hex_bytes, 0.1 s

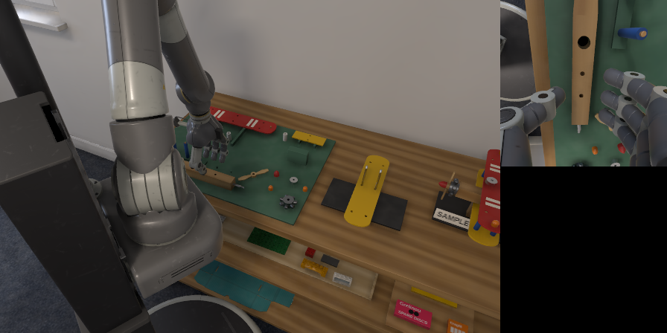R -148 786 891, 3 100 5, 44 -6 90, 46, tips 0 -36 176, 30 33 178, 0 33 178, -30 34 178. Base. Camera 1636, -1 67 74, 100 2 0

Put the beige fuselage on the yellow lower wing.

7FE80185C800800800B32800800800800800800800800800800800800800800800
